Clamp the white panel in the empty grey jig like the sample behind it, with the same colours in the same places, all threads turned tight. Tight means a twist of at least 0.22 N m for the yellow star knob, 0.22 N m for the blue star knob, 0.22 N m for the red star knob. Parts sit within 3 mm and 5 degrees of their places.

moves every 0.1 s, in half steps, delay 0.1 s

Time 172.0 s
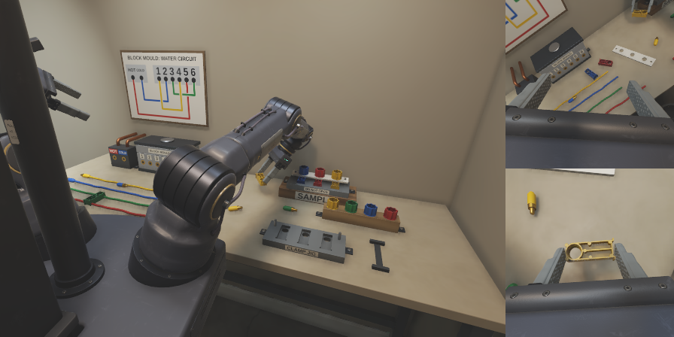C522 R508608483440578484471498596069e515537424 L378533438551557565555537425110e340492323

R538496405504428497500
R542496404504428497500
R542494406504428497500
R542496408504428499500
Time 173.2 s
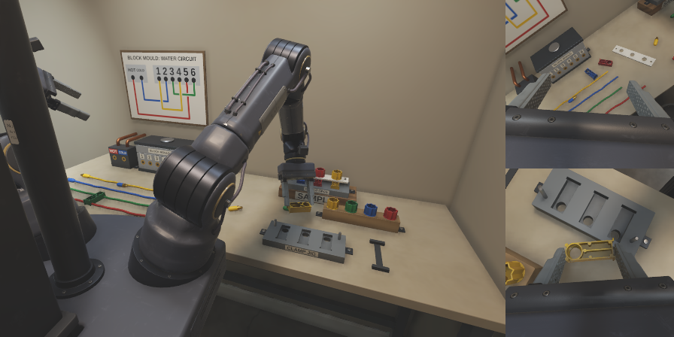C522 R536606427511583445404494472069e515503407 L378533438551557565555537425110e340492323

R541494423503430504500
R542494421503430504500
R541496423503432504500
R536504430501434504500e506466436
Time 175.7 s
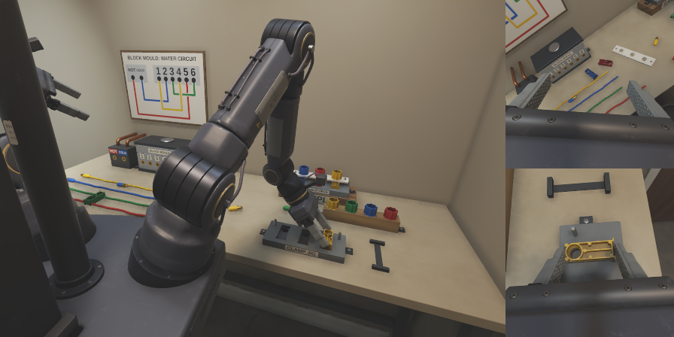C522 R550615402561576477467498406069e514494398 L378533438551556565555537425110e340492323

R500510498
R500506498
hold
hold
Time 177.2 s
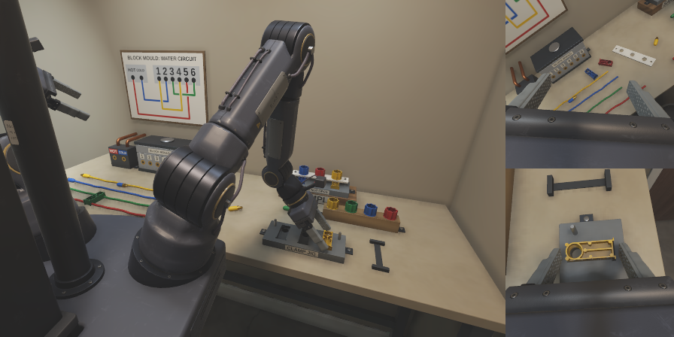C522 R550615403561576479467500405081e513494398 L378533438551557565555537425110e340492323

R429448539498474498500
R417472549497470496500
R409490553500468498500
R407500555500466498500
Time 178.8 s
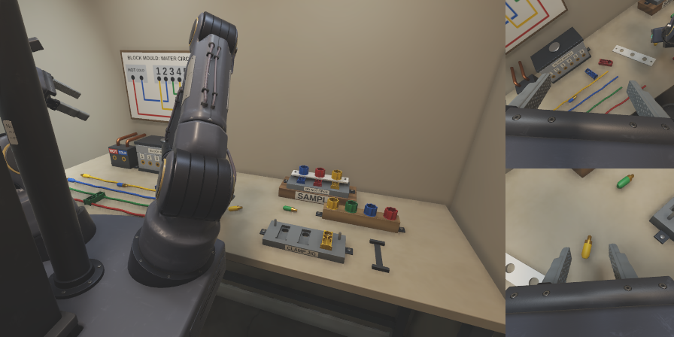C522 R475605447558572539556499417053e473492413 L378533438551556565555537425110e340492323

R401502556502464498500e455518513
R399500556504464499500
R401500556504464499500
R399500554502464500500
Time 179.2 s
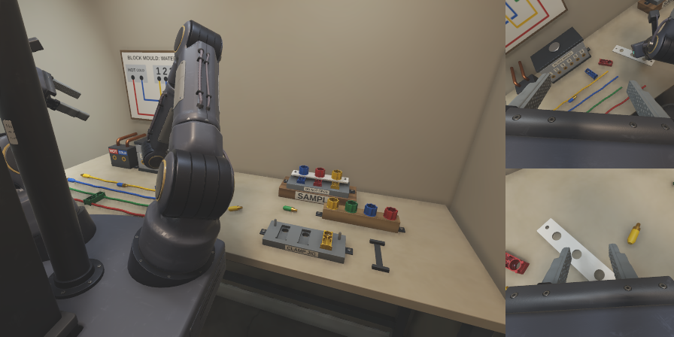C522 R454605459547570553575499434053e464496416 L378533438551556565555537425110e340492323

R403500552502466500500
R403500554504466499500
R401500554504464499500
R397500555502464500500
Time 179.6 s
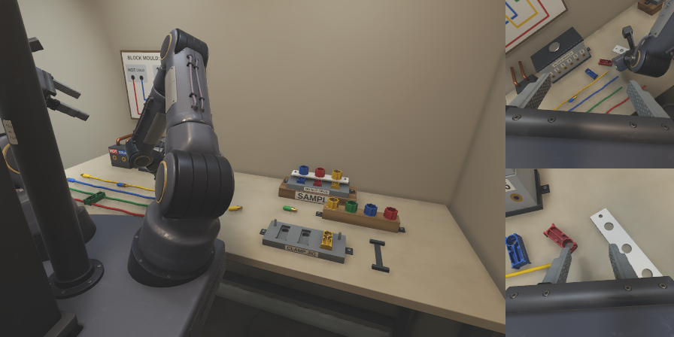C522 R433605470533569565589499455053e456500418 L378533438551556565555537425110e340492323

R403500552502466502500e476528514
R411508550502466502500e478534518
R424518546502468502500e480536517
R455526533502478500500e484534515
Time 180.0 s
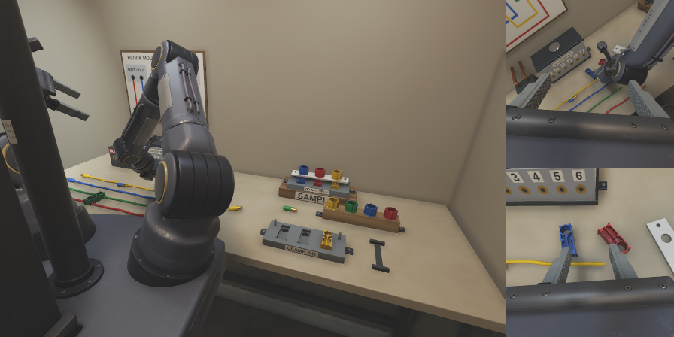C522 R412606482516568572598499479053e449506420 L378533438551556565555537425110e340492323

R481526521502488500500
R499518508502494502500
hold
hold
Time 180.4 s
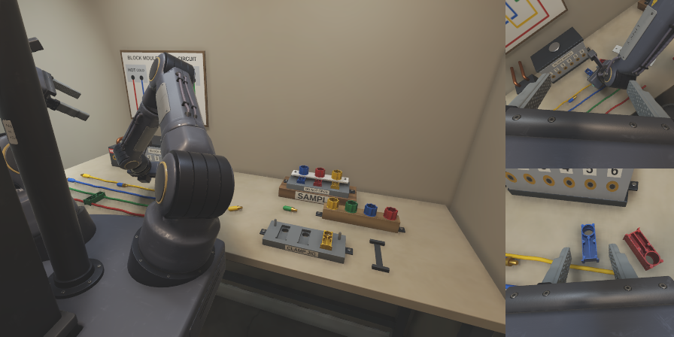C522 R405611487508567574600499490053e447512423 L378533438551556565555537425110e340492323

hold
R500512514
R501524530
R504530536
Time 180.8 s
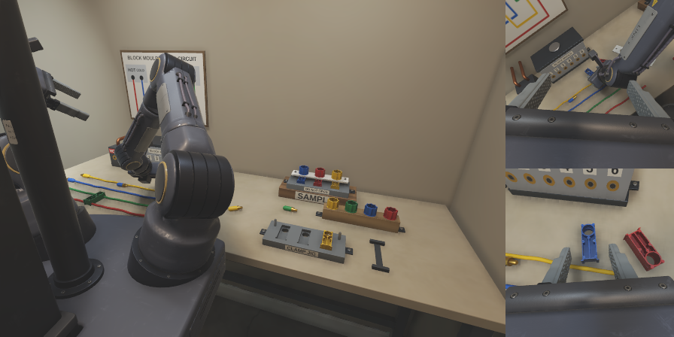C522 R405612488507567574600500490053e447513423 L378533438551556565555537425110e340492323

R503528532
R504522524
R505516517
R504508510
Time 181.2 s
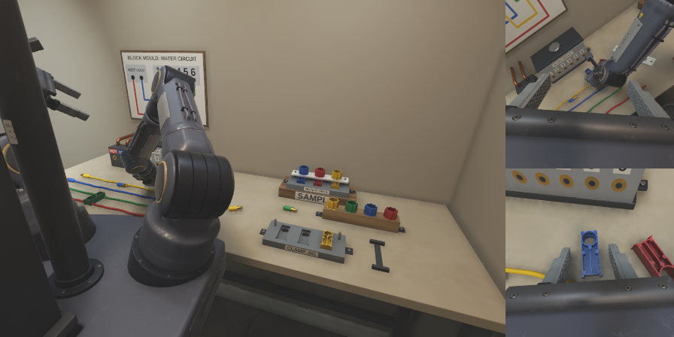C522 R405618495507567574600500490053e446520426 L378533438551556565555537425110e340492323

hold
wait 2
R500498498500500500460
R500498498500500500460
R502498498500500500460
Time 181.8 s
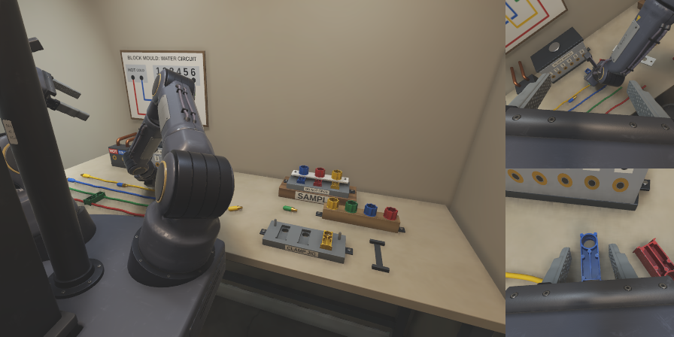C522 R406620497507567574600500490053e446521427 L378533438551556565555537425110e340492323

hold
R502498498500500500460
hold
hold
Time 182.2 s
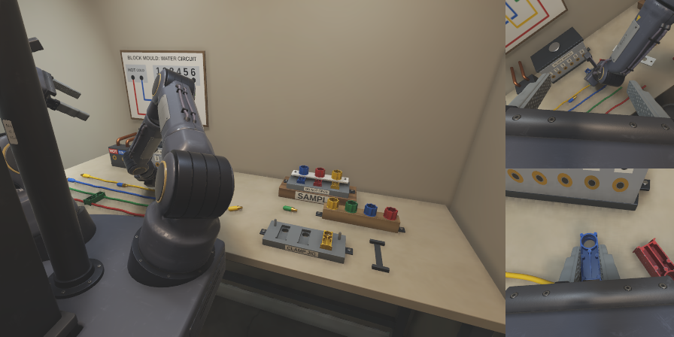C522 R406620497507567574600500490024e446521427 L378533438551556565555537425110e340492323

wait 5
R508468497
R518440497498502500500
R549436492498504498500
R583452489497506496500e557448489
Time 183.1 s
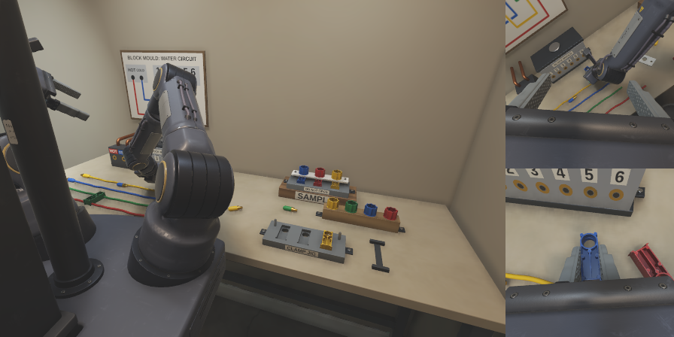C522 R407614497508567574599500490024e448516426 L378533438551556565555537425110e340492323

R605470488497508494500e566456492
R609484487495508495500
R610490481497508496500
R609490473497508496500
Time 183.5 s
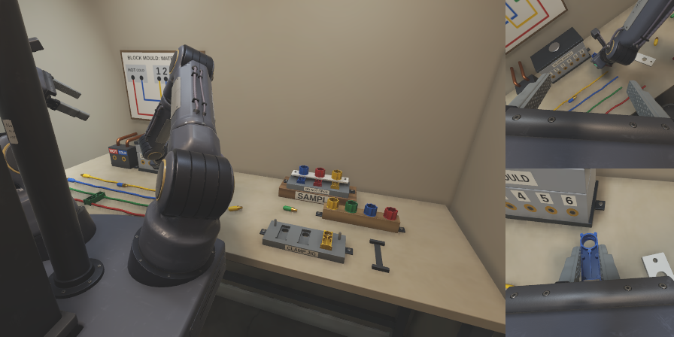C522 R427607494513569571599496485024e460507423 L378533438551556565555537425110e340492323

R605492461497508496500
R600492452497506496500
R596492442497506496500
R591492437497506496500e556472473
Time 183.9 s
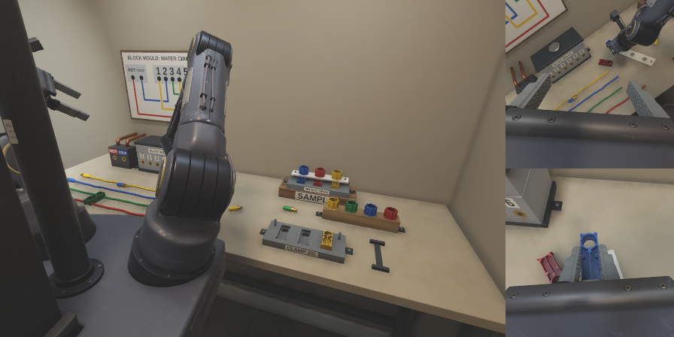C522 R451605486519570569598493480024e475498418 L378533438551556565555537425110e340492323

R590494431497506496500e558474471
R586494428497506496500e554474467
R581494425
R579494421498504498500
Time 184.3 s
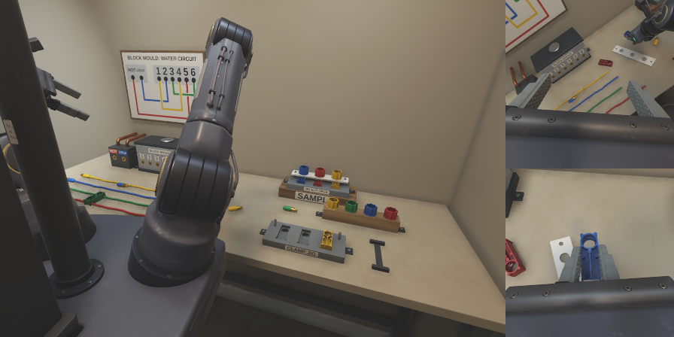C522 R468604473523570567597491477024e484493413 L378533438551556565555537425110e340492323

R578494419498506498500
R576494419497506496500
R574496418497504496500
R572496416498504498500
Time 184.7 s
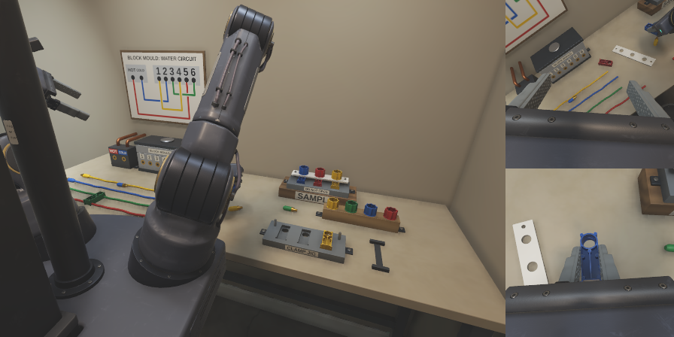C522 R486603454526571565596489474024e498488402 L378533438551556565555537425110e340492323

R572496416498504498500
R570496420498504498500
R555496437
R541496453498502498500
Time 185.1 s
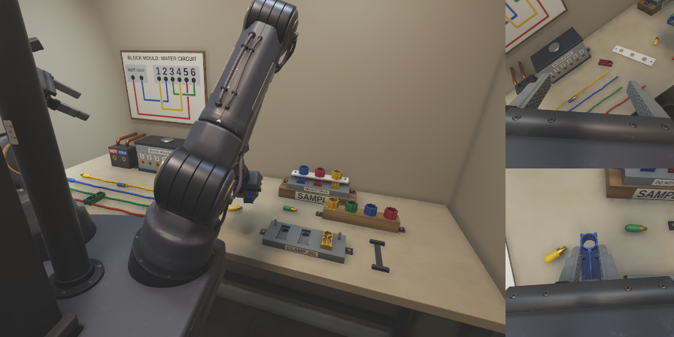C522 R499602439528572564595487472024e506486394 L378533438551556565555537425110e340492323

R533498463
R529500463e539504464
R529498465500502500500e566516445
R529498465e582524426
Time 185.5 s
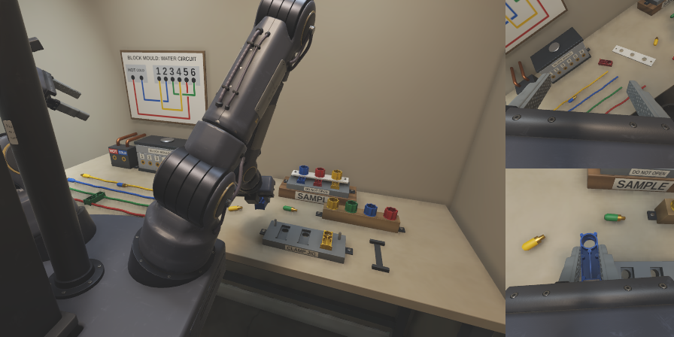C522 R507602430529572563595486471024e512485386 L378533438551556565555537425110e340492323

R529498467500502500500e578528417
R529498467e569532412
R529498467498502498500e561532410
R527504467e560544406
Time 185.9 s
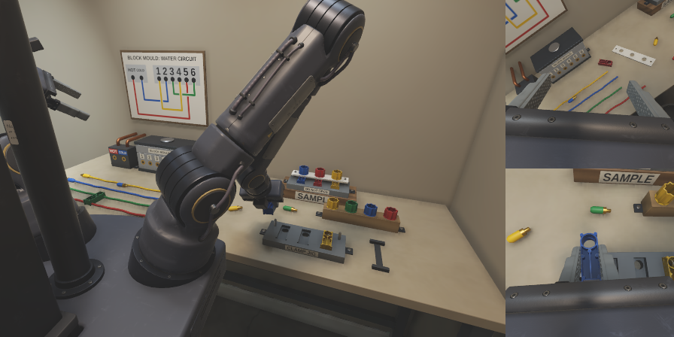C522 R513601423530572562594486470024e528491369 L378533438551556565555537425110e340492323

R527514467e567570396
R527522467500502500500e570592390
R527526467e559606385
R521530477502502498500e550612405
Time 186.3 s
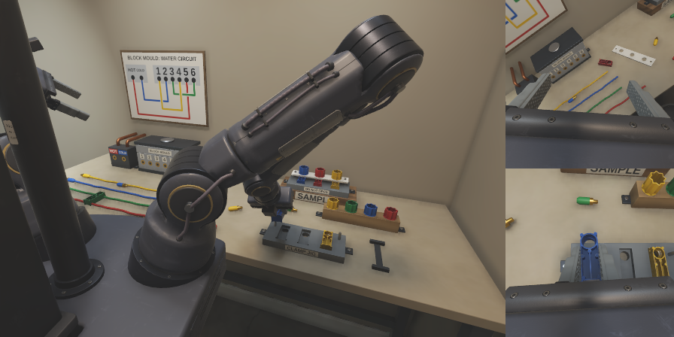C522 R519604417531573561594485469024e541504348 L378533438551556565555537425110e340492323

R511530490502502498500e538610435
R502522498e525578466
R500508500e508530489
Re502504498
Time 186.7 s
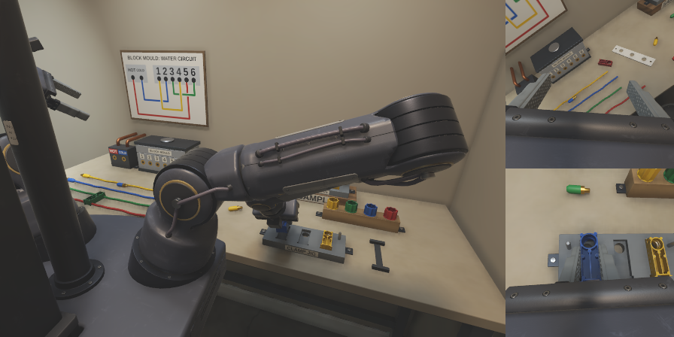C522 R522610413533572561593485468024e550525333 L378533438551556565555537425110e340492323

hold
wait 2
R498500500
R496500503
hold
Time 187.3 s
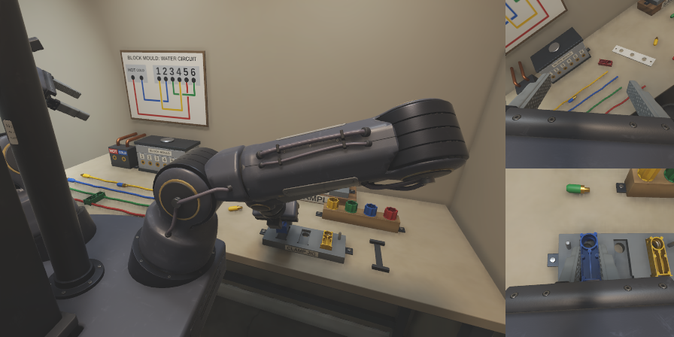C522 R522610414533572561593484468024e550525333 L378533438551556565555537425110e340492323

hold
R500500500
hold
R500506500498500500500e503512495
R500516500e510536486
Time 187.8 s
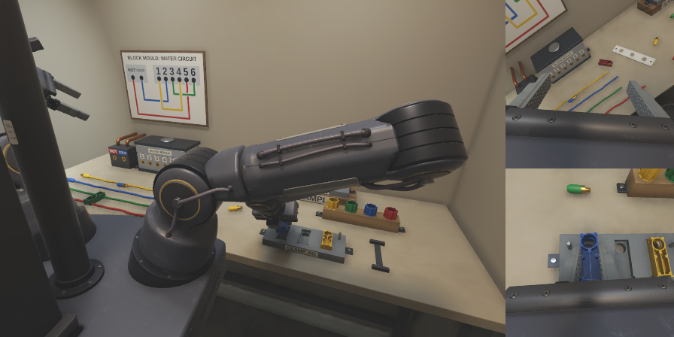C522 R521610414533572561593484468024e550526334 L378533438551556565555537425110e340492323

R500522500498500502500e509552480
R500516500e505550479
R500510502e503540481
R496504503501500504500
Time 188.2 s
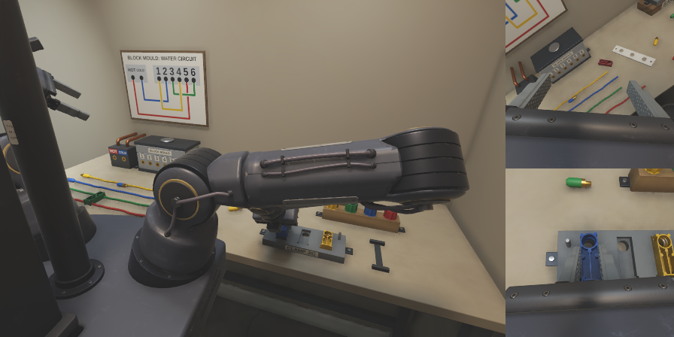C522 R522614414532573560594485468024e552534330 L378533438551556565555537425110e340492323

R495504505504502512500e497510478
R499504504509502521500e484512448
R501504504512502522500e479524430
R500500502512500512500e480542434
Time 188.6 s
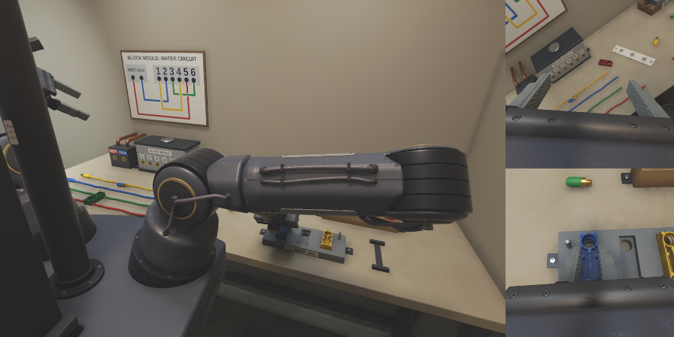C522 R522615414525574562594496467024e549539320 L379533438551556565555537425110e340492323

R500502500512500500500e481566442
R498504500512500496500e472598436
R498506500510500496500e464600441
R500508500e471568460
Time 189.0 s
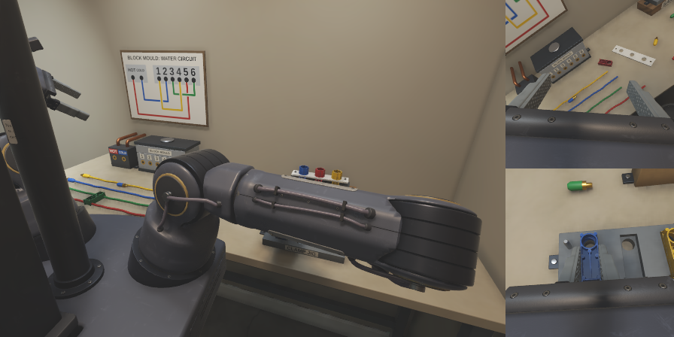C522 R522616414524570568594500466024e545552310 L378533438551556565555537425110e340492323

R498508500e485536480
Re495514493
R498504500
hold
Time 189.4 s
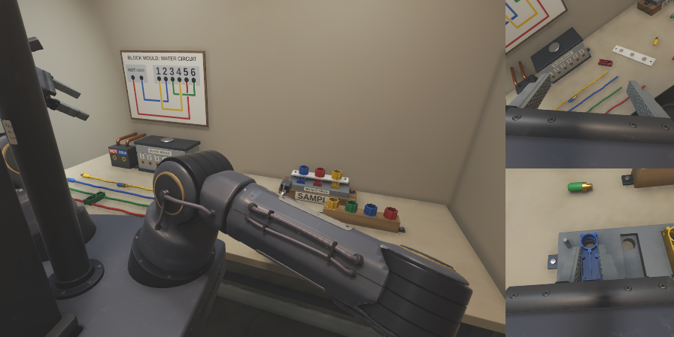C522 R522617414525567570594500466024e541562305 L378533438551556565555537425110e340492323

hold
R500504500498500502522
hold
hold
hold
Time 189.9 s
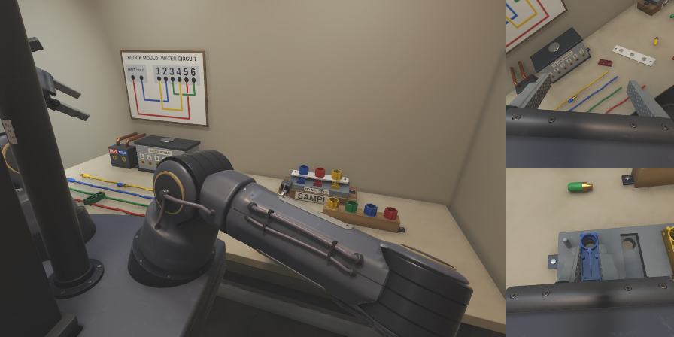C522 R522617414525567570594500466024e541561305 L378533438551556565555537425110e340492323

R500504500
hold
hold
hold
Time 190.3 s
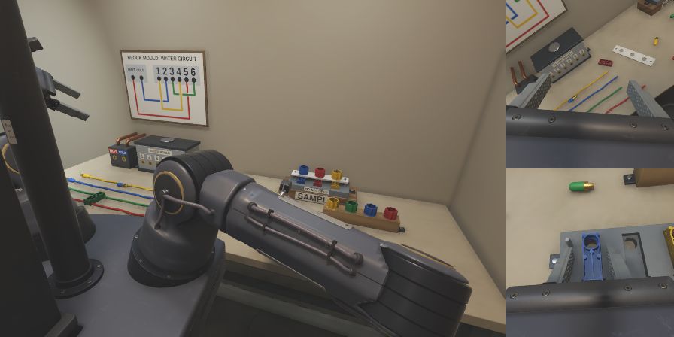C522 R521617414524568570594500467045e541561305 L378533438551556565555537425110e340492323

R499474494498496500540
R491446495498488500540
R474440526500474500540
R464454564500462500540e538416575
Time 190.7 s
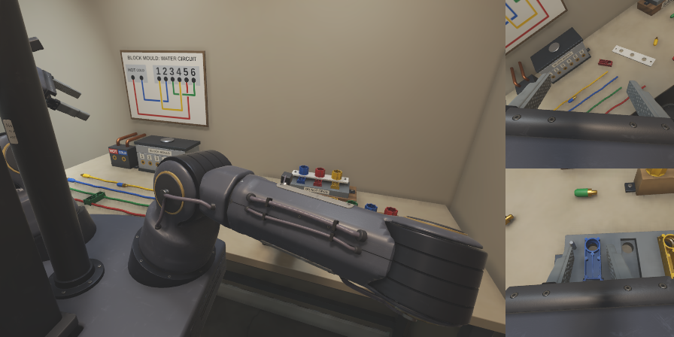C522 R520609414520568570596500473050e542551305 L378533438551556565555537425110e340492323

R462476593500458500535
R462492603500458500500
R460500605500458500500
R462500605500458500500
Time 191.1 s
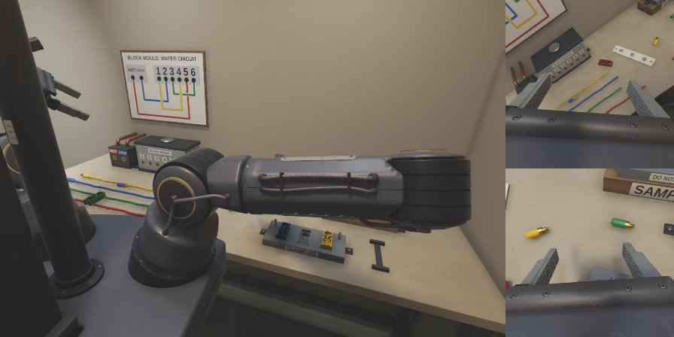C522 R511605436495568573600500506092e553536332 L378533438551556565555537425110e340492323

R462500603500460500500
R461500599500460500500
R466500580500466500500
R469498563500472500500
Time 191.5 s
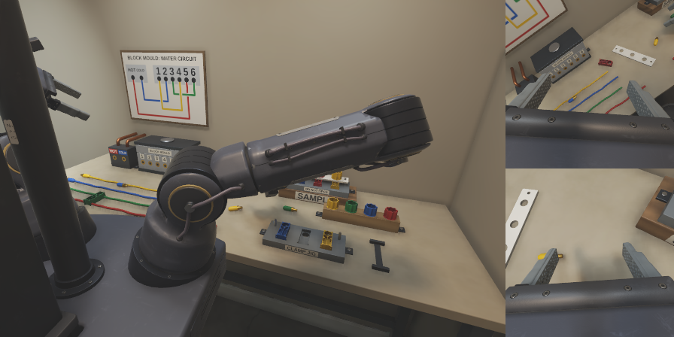C522 R504606455477568569595500532092e553526354 L378533438551556565555537425110e340492323

R472500551500474502500
R472498553502474502500
R467494560502470500500
R459498559500466500500
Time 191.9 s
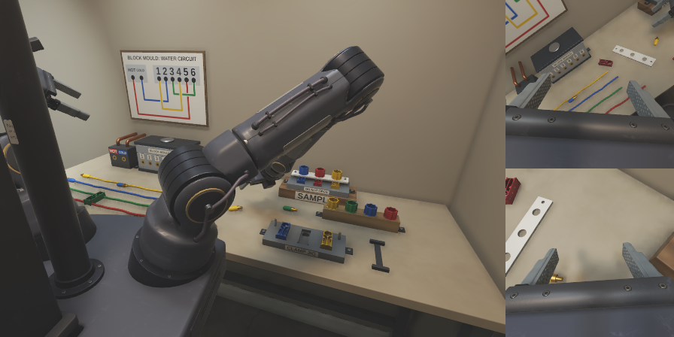C522 R498605467463567564587501549092e541509378 L378533438551557565555537425110e340492323

R449498563500460500500
R437500563500454500500
R424500560500448500500
R419500551500448500500
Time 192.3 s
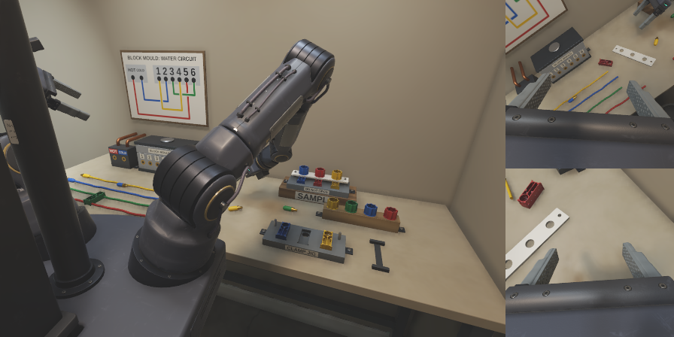C522 R486605481445567549567501574092e525505399 L378533438551557565555537425110e340492323

R415500540500446500500
R413500528502446500500e440534566
R409500516502446500500e425530564
R408498508502448500500e417530562
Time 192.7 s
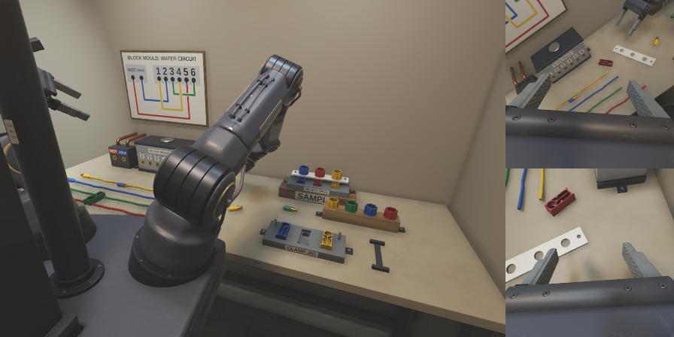C522 R469606489430568524534501594092e512512415 L378533438551557565555537425110e340492323

R402496507500446500500e412536558
R406498505500446500500e409546555
R412506504500448502500e406558549
R419514501500452502500e415568542
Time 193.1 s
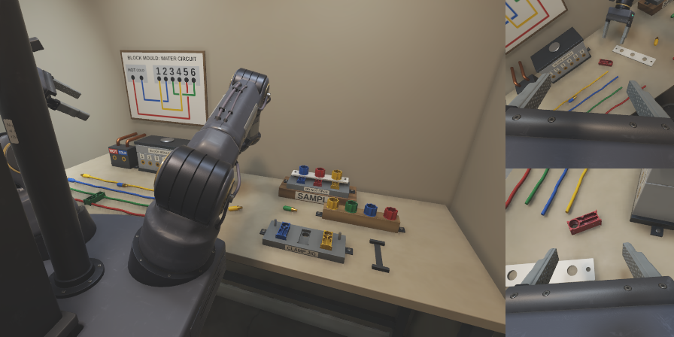C522 R449606491427568495494501600092e494519428 L378533438551557565555537425110e340492323

R437522498500462502500e434566529
R463526494502474500500e453552522
R483522495500488500500e471534511
R495510497500496502500
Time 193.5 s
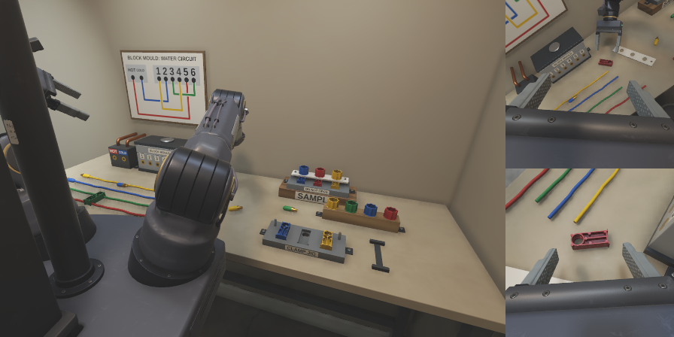C522 R437611490430568477470501595092e479532434 L378533438551557565555537425110e340492323

hold
hold
hold
R500498498
R498500498
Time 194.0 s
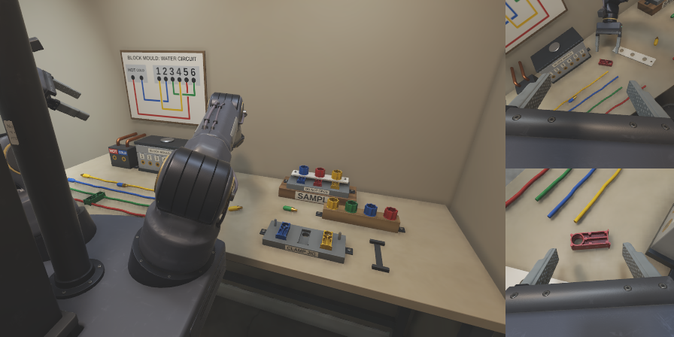C522 R437612490429567477469500595092e478534435 L378533438551556565555537425110e340492322

R485510494502500498500
R474522490
R468528487
R470528487
